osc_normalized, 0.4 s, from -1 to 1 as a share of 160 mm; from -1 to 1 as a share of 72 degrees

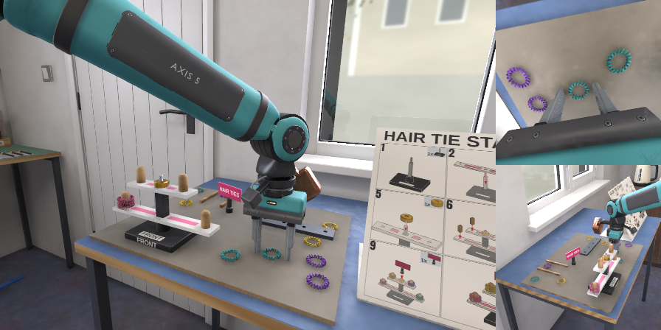R 568 -420 782, 0 0 -100, -1 100 0, 52. Camera 124 -531 1059, 91 35 -23, 36 -93 3

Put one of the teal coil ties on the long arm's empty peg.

[-0.002, -0.004, -0.002, 0.000, 0.001, -0.007, 0.40]
